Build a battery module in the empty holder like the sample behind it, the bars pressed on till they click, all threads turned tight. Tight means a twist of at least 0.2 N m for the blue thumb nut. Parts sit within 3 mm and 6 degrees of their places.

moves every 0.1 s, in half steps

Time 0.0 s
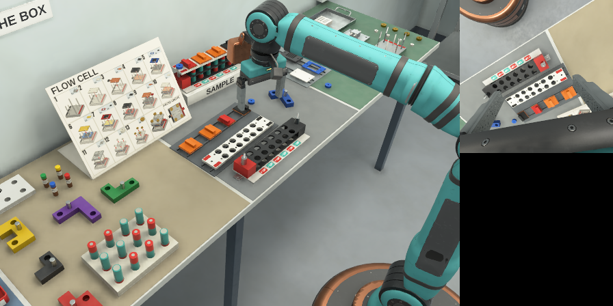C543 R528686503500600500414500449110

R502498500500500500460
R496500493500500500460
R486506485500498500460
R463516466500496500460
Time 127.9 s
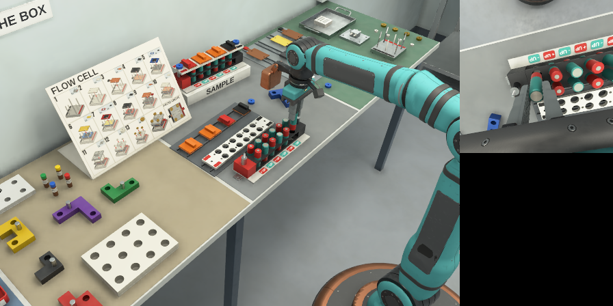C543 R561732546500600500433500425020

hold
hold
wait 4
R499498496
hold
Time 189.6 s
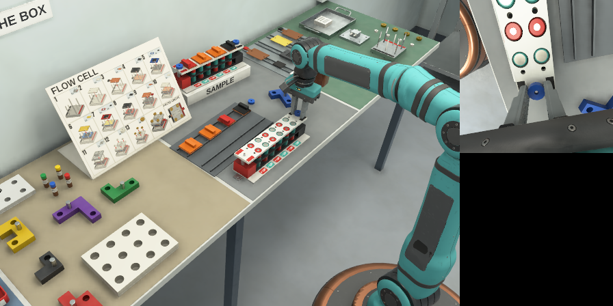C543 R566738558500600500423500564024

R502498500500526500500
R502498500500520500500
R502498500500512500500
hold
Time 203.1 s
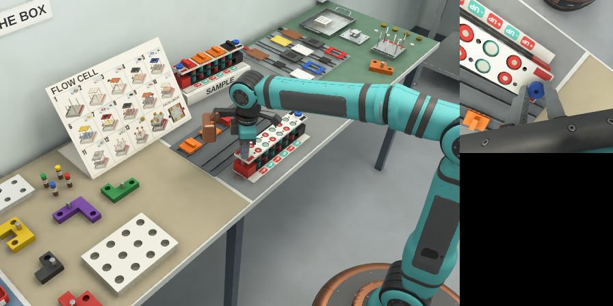C543 R520737506500600500504500400023

R501500498500626500500
R501500498502634500500
R501500498502612500500
R501500498502584500500
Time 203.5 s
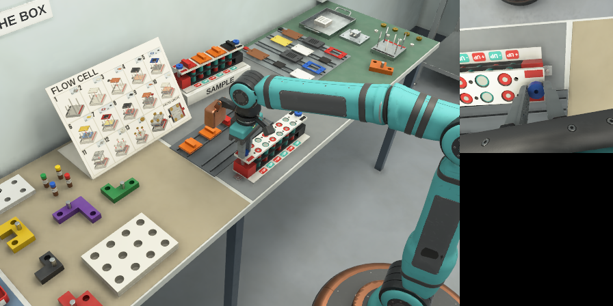C543 R520737507500600500440500420023

R501500498500562500500
R501500498500552500500
R501500498500548500500
R501500498500552500500
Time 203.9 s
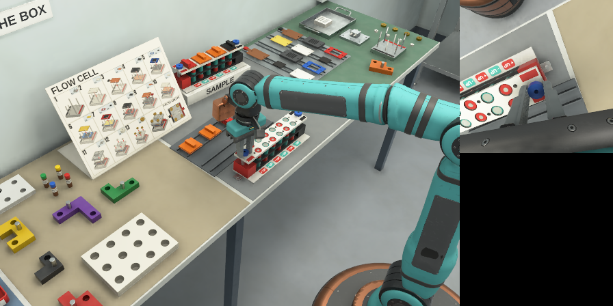C543 R520737507500600500417500444023

R501500498502578500500
R501500498502606500500
R501500498502628500500
R501500498500638500500
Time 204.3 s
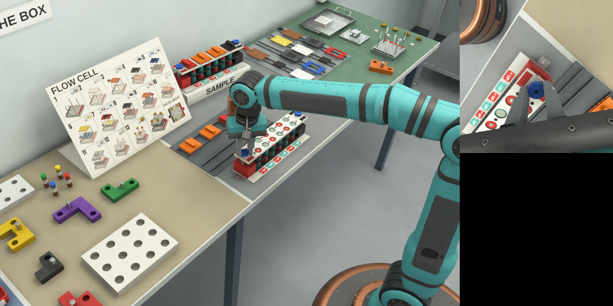C543 R520737507500600500400500492023

R501500498500642500500
R501500498500644500500
R501500498500644500500
R501500498500642500500
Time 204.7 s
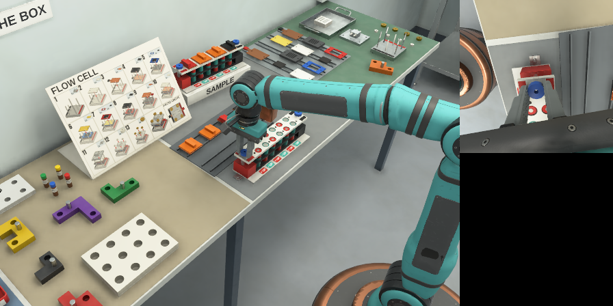C543 R520737507500600500425500566023

R501500498500642500500
R501500498500640500500
R500500498500624500500
R500500498500602500500
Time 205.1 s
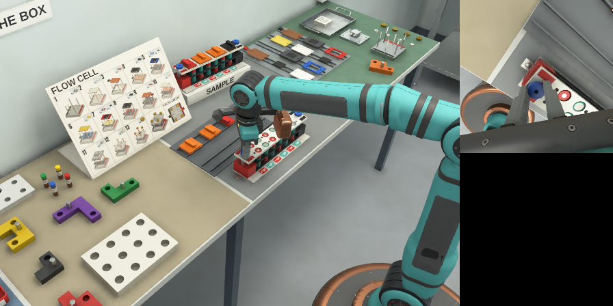C543 R520737506500600500483500599023

R500500498500572500500
R500500498500550500500
hold
hold
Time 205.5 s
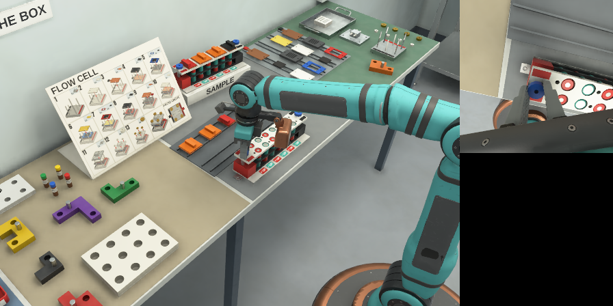C543 R520737506501600500526500597023

hold
hold
hold
R502498500
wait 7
R502498500500496500510
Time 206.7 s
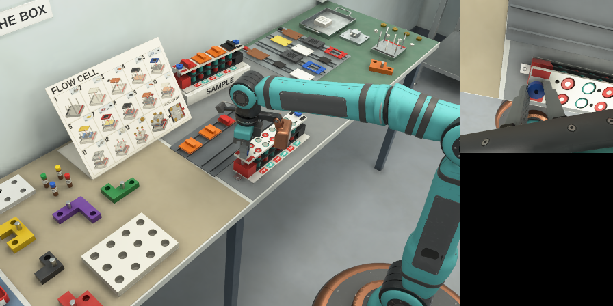C543 R520737506501600501527499596023

R500500498498488500500
R500500498498468500500
R501498498498444500500
R502496500500412500500
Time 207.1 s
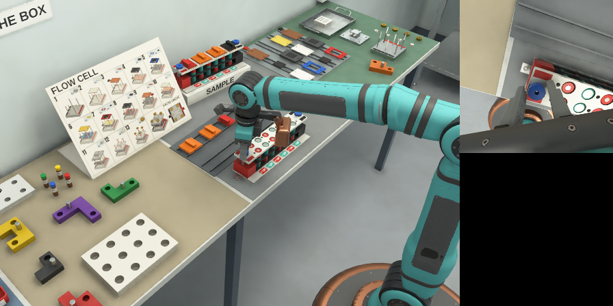C543 R520737506501600500513500599033

R504496499500386502500
R502498500500368502500
R504498499500362500500
R502498500500360500500
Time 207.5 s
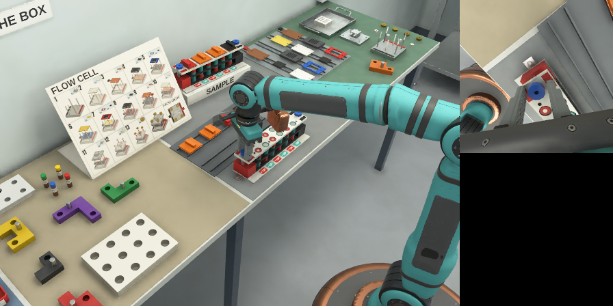C543 R520737506500600500448500585033

R502498500500358500500
R502498500500358500500
R504496499500358500500
R504496499500358500500
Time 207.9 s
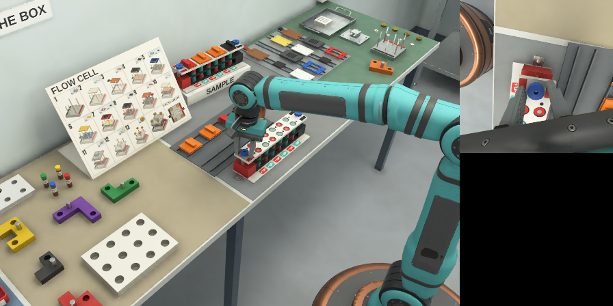C543 R520737506501600500402501522033

R504496499500358500500
R502498500500358502500
R502498500499358502500
R502498500498358500500
